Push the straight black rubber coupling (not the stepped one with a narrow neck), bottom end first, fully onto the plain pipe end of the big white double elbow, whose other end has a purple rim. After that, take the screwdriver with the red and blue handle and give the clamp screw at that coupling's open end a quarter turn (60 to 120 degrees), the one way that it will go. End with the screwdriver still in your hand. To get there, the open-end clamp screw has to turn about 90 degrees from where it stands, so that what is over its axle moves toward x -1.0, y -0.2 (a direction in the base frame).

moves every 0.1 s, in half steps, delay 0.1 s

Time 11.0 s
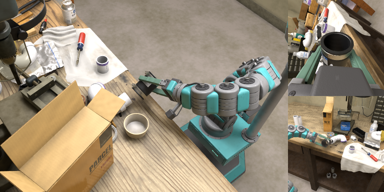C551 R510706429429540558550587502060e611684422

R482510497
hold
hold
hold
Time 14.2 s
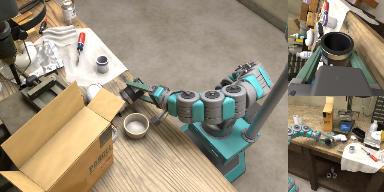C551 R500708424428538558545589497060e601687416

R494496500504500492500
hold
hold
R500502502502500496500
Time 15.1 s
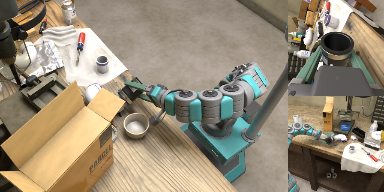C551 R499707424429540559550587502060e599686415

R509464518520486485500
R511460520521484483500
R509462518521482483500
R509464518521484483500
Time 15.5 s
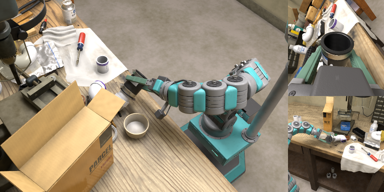C551 R501700427429541557560578519060e600682420

R509466516521484483500
R506466512521484483500
R506468512521484483500
R504472512521484481500
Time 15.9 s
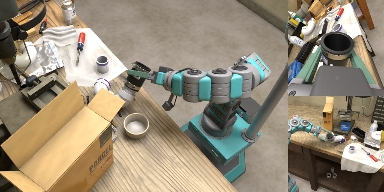C551 R502693430428542555567563539060e601679425

R504472510521484481500
R504474506521484483500
R504474504521484483500
R504478504521484483500
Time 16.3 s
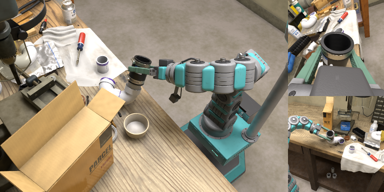C551 R503687431428544553569544557060e600676427

R504482504521484483500
R504484502521484481500
R504486500521484481500
R502488498521484483500
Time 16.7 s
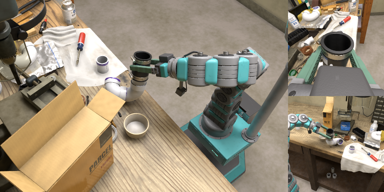C551 R504683432428547552566522572060e599675428

R504490498521484481500
R506494498521484481500
R506496498521484483500
R506498500518486485500
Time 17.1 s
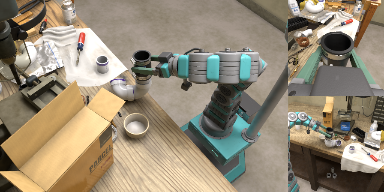C551 R505682430429549551558499582060e597674427

R504500500512490490500
R502498500506496496500
hold
R500496502500500500500
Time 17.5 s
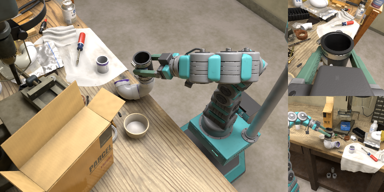C551 R506682430430550550551486585060e597674427

R502496504
hold
R500500504
R500506502
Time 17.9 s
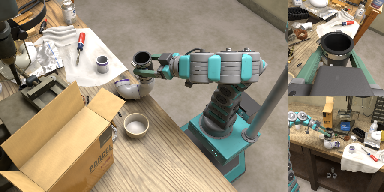C551 R506682430430550550551486585060e597674427

R500510502
R498514500500500498500
R494518500
R494524500502500494500
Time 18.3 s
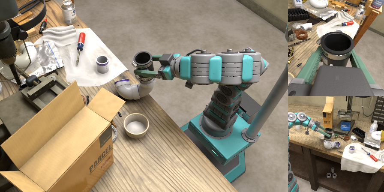C551 R507682430429549550551487585060e598674428

R494526500
R494530502e492500508
R492530502
R492530500
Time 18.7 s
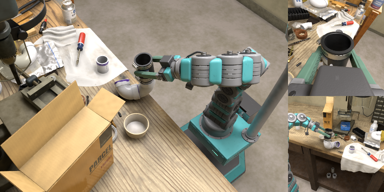C551 R507684430429549551551486585060e599674429

R492530500
R492534500
R490536500
R490538500
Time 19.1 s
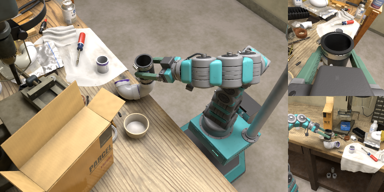C551 R507685430428548550551487585060e600674429

R490538500
R490536500
hold
hold
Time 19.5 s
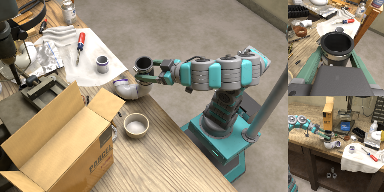C551 R508688430428548551551487585060e600675430

hold
R494514502500500494500
R498502504498500498500
R496498508488500504500
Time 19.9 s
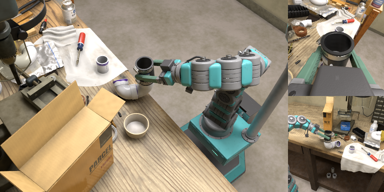C551 R508688430429548550551487585060e601675430

R494498512476502509500
R495500516468502511500
R492504514464502511500
R491510516464502511500
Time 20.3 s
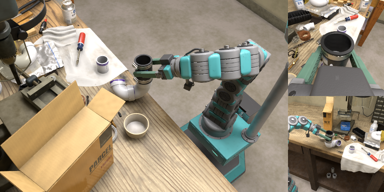C551 R506688432426552542552507585060e602673437

R488514514466502511500
R492516514466504511500
R490516512464502513500
R488522512464502511500
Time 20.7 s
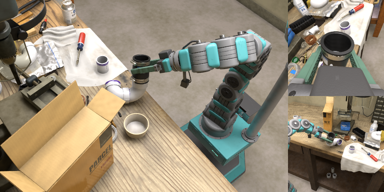C551 R504692434421555529552534578060e605672448

R488522510464502511500
R488526508464502511500
R490530508464502511500
R490528508464502511500e514512544
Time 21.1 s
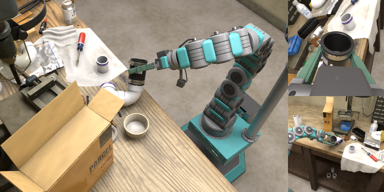C551 R501697436417553515549559565060e608673458

R488530504464502511500
R486532500464502511500
R486530502464502511500
R486534500464502511500
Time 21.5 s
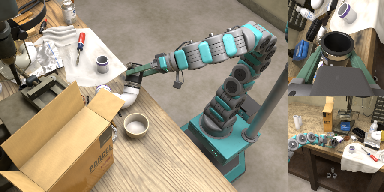C551 R498704437412548502543578545060e612676465

R486532498466502511500
R488526498474502507500
R492518500482502503510
R494512500490500500509
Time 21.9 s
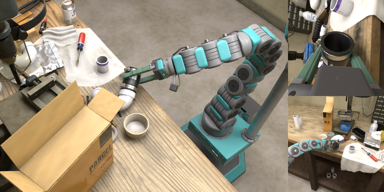C551 R495710436409540494538589526060e615680465

R498504500498500500500
R498500502
R498500502
hold
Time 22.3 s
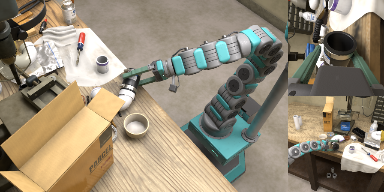C551 R495711436408540493537590523069e615681465

hold
hold
R500502500492504492500
R502502500483506483500
R504504500481506479500
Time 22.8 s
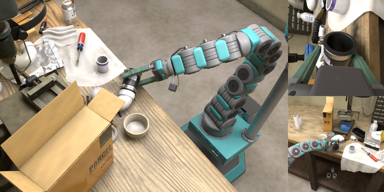C551 R495711436410543493541589519069e614680465

R504506502485508476500
R504506500485508474500
R504506498483506477500e463488523
R504504500481506477500
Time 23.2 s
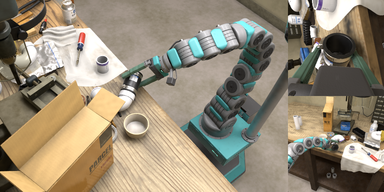C551 R497713436419558491558581505069e608677471

R506506500483506479500
R508502502490504486500
R514496504
R524494505
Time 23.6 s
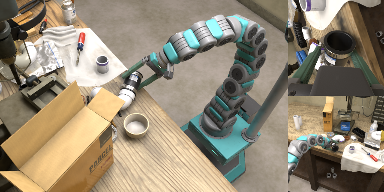C551 R498713436427567487568573495069e602675475

R534486507500500500511
R542480511
R541478517498500500500
R519480537490502498500
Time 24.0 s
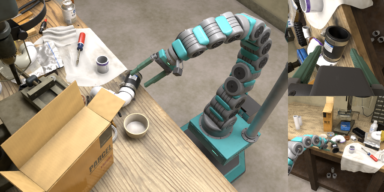C551 R507710438427566487568574494069e608675477

R494482558478502495500
R474484565470502495500e473518587
R462488563466504495500e465524583
R456492558466504495500e462528571
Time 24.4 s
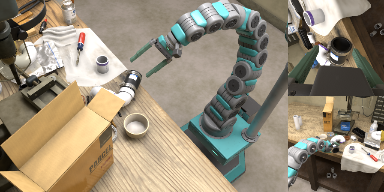C551 R505706450428565475569569480080e608677491

R454492554466506495500e460530565
R454494552466506495500
R452496552466504497500
R450494552466504497500
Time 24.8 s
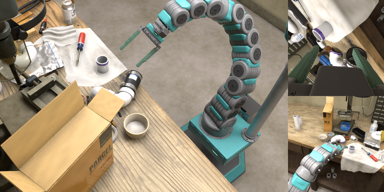C551 R495705462430559460571558460080e599684507

R448496550466504495500
R446498548466506495500
R446498546468506495500
R445498544468504497500
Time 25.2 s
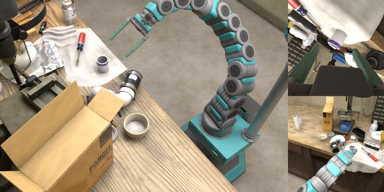C551 R483704474430549447572542444080e589693518

R445498544466506497500
R443498544466506497500
R443500542466506497500
R439502542466506495500
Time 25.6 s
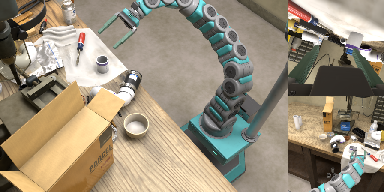C551 R471704485430536438571524433080e578701524

R439504536468504495500
R443510528472504497500
R445512524476504499500
R451516516482504499500
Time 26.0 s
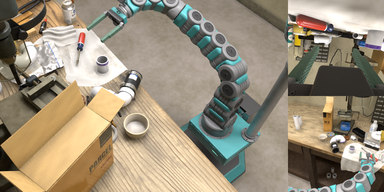C551 R458706493429522433569504428080e565709524

R458520501
R472514495
R486508494
hold
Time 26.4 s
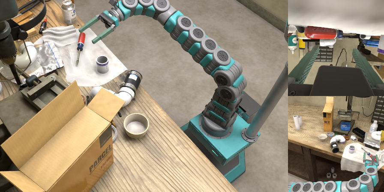C551 R450710495428519433568500427080e554714518

R502496498
hold
R502498498
hold
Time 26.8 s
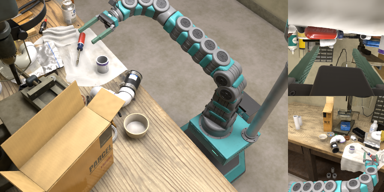C551 R450710495428519433568500427080e553714517

R504498496
R504498494
hold
hold
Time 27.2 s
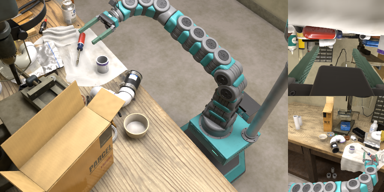C551 R450710494428519433568500427080e554714519

R492514498
R484526497
R488522496
R498512498500498500500
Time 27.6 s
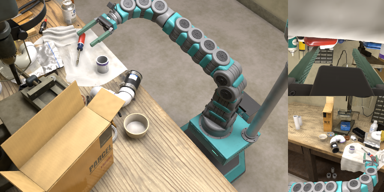C551 R448714494428519433568500427080e553716518

R506504502
R508504500
R514502502
R518502503
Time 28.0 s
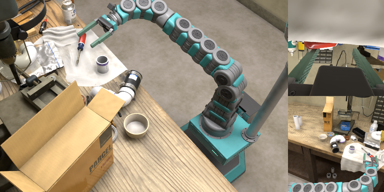C551 R449715494429518432569501428080e553717519

R520502503
R522502501
R522502503
R520500503e522492511
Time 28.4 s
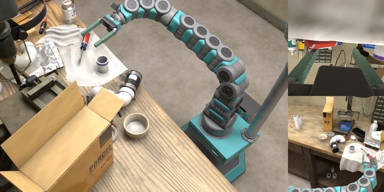C551 R453715495429518432569501428080e558717524

R512492504
R502488500
R494494506496496496500
R492504512496494496500e451506470
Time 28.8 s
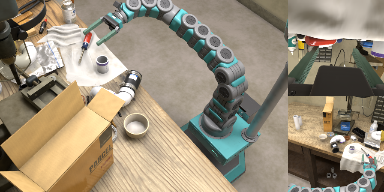C551 R454713496429518432569499428080e561715525

R496496510498492502500e449508468
R504482500502490506500e455506470
R506476500504490506500e461504485
R500488502502490504500e466508505
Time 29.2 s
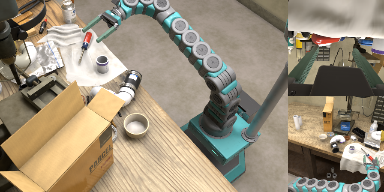C551 R454712498433517427574500432080e551716519

R494508512498490500500e463520519
R494510514496488500500e465520531
R495504516496486502500e465518541
R499500516496486502500
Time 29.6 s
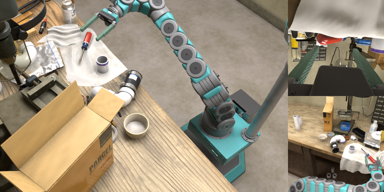C551 R452712500439516422579500438080e543719522

R498500514496490502500
hold
hold
R504496496
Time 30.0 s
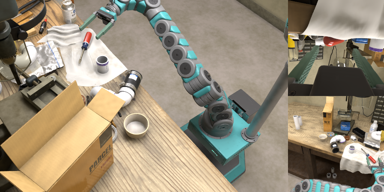C551 R452713503444514419582500443080e538722528

hold
R502508496e508494502
R502520494e520486505
R504526496e524484511
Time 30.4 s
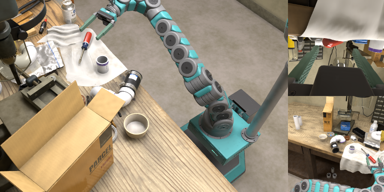C551 R452714502444514418582500443080e539722528

R504526498500500502478e525486515
R506520498e520490511
R510508500
R514498496
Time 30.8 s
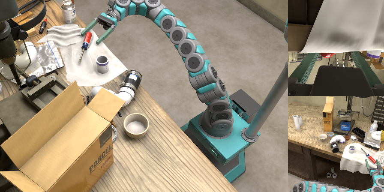C551 R452720502444513418582500443070e544719531

R518496495
R518498497
R516500495
R504500490
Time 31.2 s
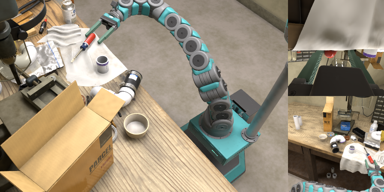C551 R456719501444513418582500443058e549717531

R489498484
R477498481
R475498479500500500460
R481498481500500500460
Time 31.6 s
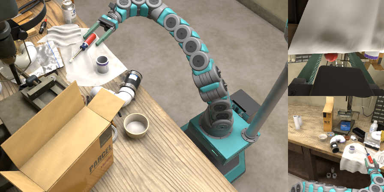C551 R453719498444513418582500443058e547716530

R487498484500500500460
R494498490
hold
R502498500500500500460
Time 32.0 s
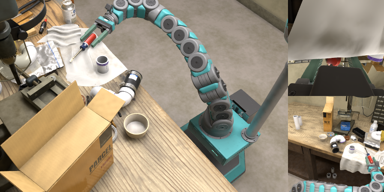C551 R450719495444513418583500444046e544716528

R502498500500500500460
hold
hold
hold
hold
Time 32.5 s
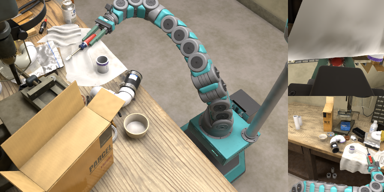C551 R450719495444513418583500444027e544716528

hold
R508490508
R515478518
R521458521
